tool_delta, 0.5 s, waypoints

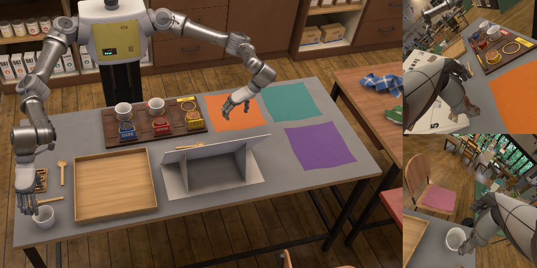R -542 1237 795, 6 100 -3, 1 -3 -100, 98, tips 9 -6 134, 25 108 135, 7 108 135, -11 109 132. L 197 1263 1288, 0 100 0, 94 0 34, 79, tips 11 -3 134, 25 -98 136, 7 -99 135, -11 -99 132. Base. Camera 2231, 3 74 67, 100 -3 0

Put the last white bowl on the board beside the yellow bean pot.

R488494595503493501499t500500500m499500500 L500500500500500500501t500500500i500500500m500499500r500500500 B500500500
